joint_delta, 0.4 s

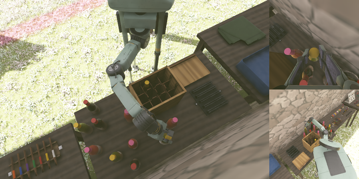R joints 23 102 -72 61 -69 83 -32, 875 213 1040, 14 53 -83, 96 -26 -1, 29. Torso joints 613. Base. Camera 960 98 1860, -38 -10 -92, -12 99 -6

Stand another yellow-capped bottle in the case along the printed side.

R453591540380542601459473 B500500500
